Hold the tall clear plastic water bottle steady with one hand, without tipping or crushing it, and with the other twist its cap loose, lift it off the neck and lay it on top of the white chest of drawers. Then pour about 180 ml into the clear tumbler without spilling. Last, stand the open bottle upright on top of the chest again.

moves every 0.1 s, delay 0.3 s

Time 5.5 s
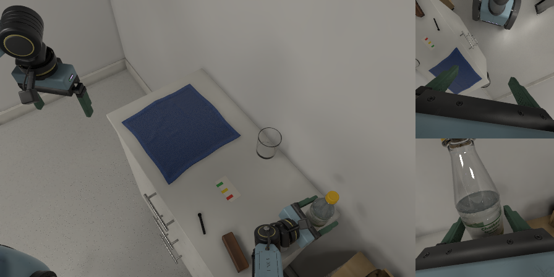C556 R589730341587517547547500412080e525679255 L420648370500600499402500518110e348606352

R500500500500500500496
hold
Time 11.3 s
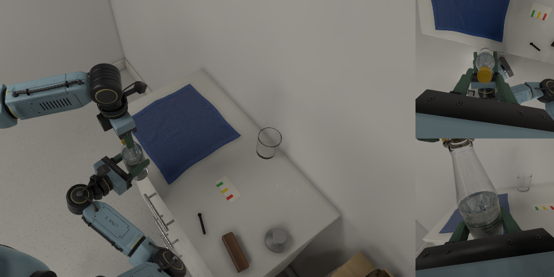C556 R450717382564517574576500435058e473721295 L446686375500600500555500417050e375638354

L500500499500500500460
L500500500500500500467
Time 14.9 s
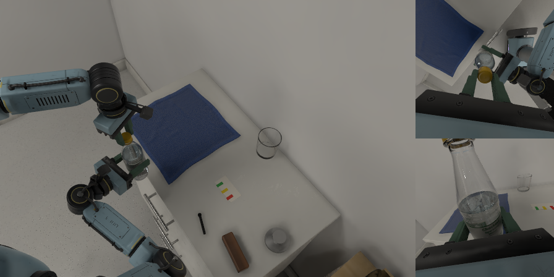C556 R450717382564517574576500435058e473722295 L447686375500600500470500405030e376628350

L501494499
L501491499
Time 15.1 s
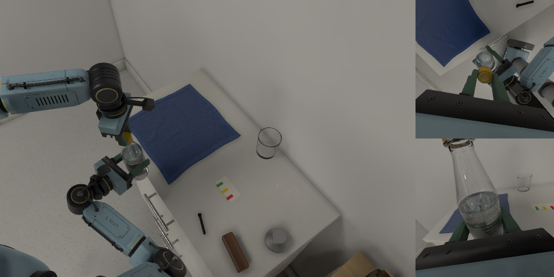C556 R450717382564517575576500435058e473722295 L446686375500600500489500401030e376627350

L500490500
L500493500
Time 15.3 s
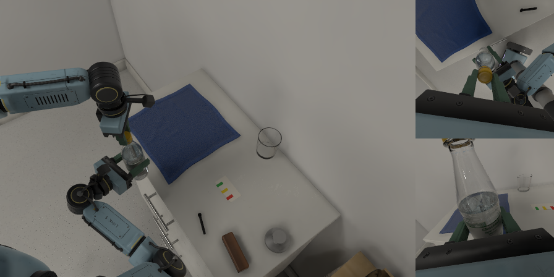C556 R450716382564517574576500435058e473722296 L447684375500600501493501400030e376626349

hold
hold
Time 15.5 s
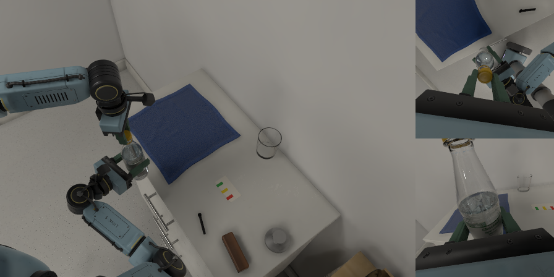C556 R450716382564517574576500435058e473722296 L447682375500600501493501400030e376626349

hold
R509499506500499500500 L499493500500500500506
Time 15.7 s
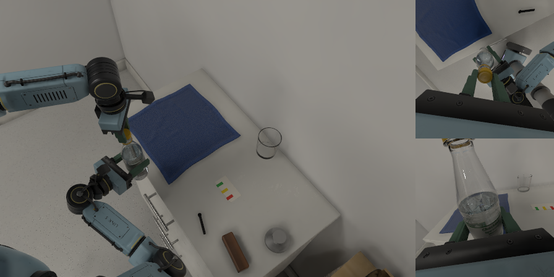C556 R450717382564517574576500435058e473722296 L447682375500600501492501400030e376625349

R519499512500498500500 L500488500499501500500
R530498519500498500500 L501493497497507498500
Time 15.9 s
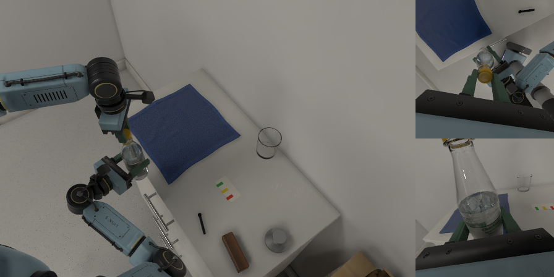C556 R450717382564517574576500435058e473722296 L447682375500600501492501400030e376625349

R537499523500498500500 L503504493495515497500
R544498528500497500500 L503510492494523494500
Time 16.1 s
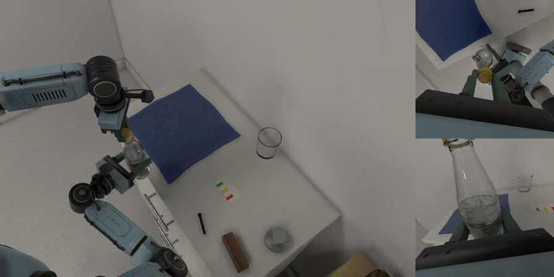C556 R454717384564517575576500436058e476721295 L446679375500600500492500400030e377625348

R548498530500497500500 L504512489492530492500
R550498531500497500500 L504513488492535489500e491514512
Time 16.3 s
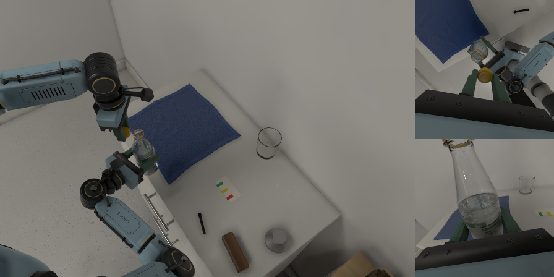C556 R462717389562517576577500437058e481718296 L447680374502600496482497402030e376626349

R549498531500496500500 L505514488493538487500e488515510
R550497531500496500500 L504513489496539485500
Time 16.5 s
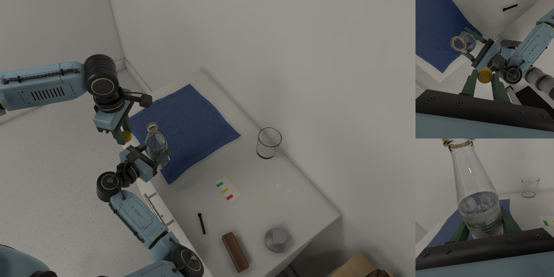C556 R472716395561517578579500438058e488715296 L448682372506599490460493408030e374629352

R550498530500497500500 L504514490499540484500
R550498531500497500500 L505514494503539483500
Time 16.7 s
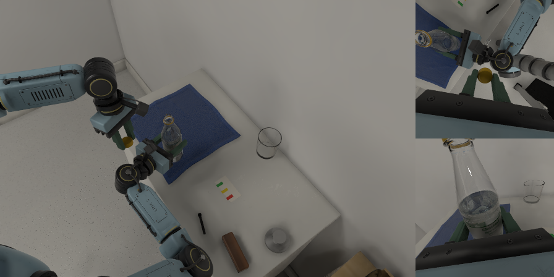C556 R483716402558517579581500441058e493711296 L449685369512598482436493424030e372632354

R550498531500497500500 L505515496506538482500
R549497530500497500500 L505517498510537482500
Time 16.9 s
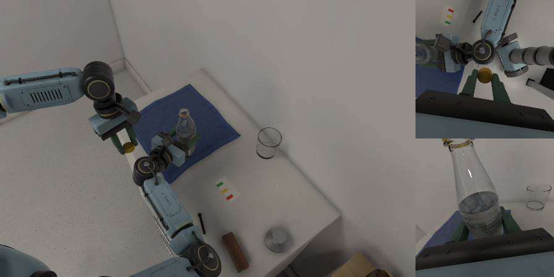C556 R494716409557517581582500443058e497707297 L450688367517596476416502446030e369636357

R547497528500497500500 L505518500513537482500e486514507
R540498524500497500500 L507520502517536483500
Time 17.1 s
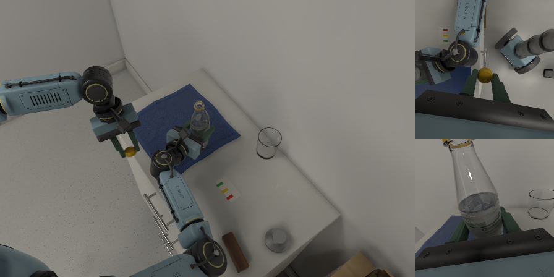C556 R505716415555517582583500445058e500704299 L451691366523594474405515472030e366641359

R533498520500498500500 L508521502521534485500
R524499515500498500500 L509521502523532486500
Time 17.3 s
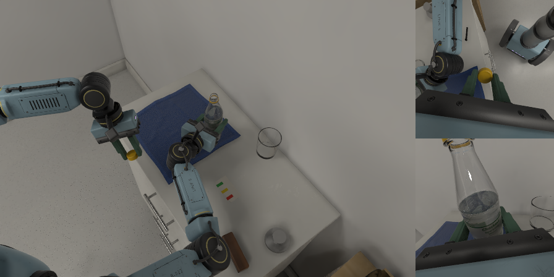C556 R515716422553517583584500446058e501700302 L452695366529592475405530500030e363644360

R516499510 L509521502525532487500
R507499505 L511523500527531488500
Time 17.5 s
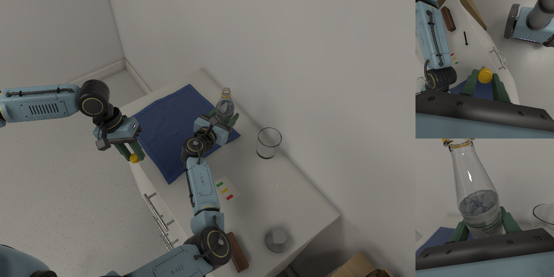C556 R523716426551517584585500448058e501698305 L454700367535592481413539529030e361647361

L514523497528530489500e497508501
R499499500 L516526493528529490500e501508499
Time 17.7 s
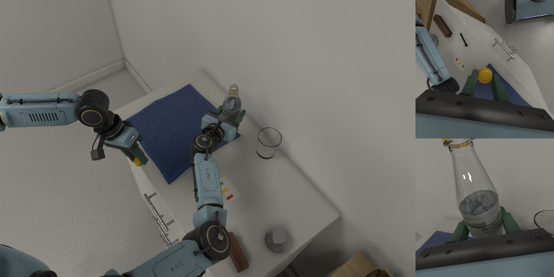C556 R527716428550517585586500449058e501696307 L456705367541591488427540555030e359650362

Re501498500 L519529489527528491500
R500499500 L523537486524522493500
